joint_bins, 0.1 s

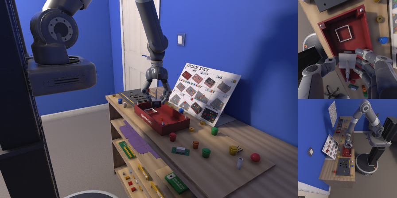R joints -11 36 -7 123 5 24 14, 493 38 136, 0 0 -100, 91 -41 0, 44, tips 0 -34 175, 30 31 178, 0 33 178, -30 31 178. Torso joints 870. Base. Camera -5 -688 477, 49 79 -36, 85 -53 1

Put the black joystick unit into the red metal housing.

124 131 133 124 121 129 120 48 128 128 128 128 128 128 128 128 128 128 128 128 128 128 128 128
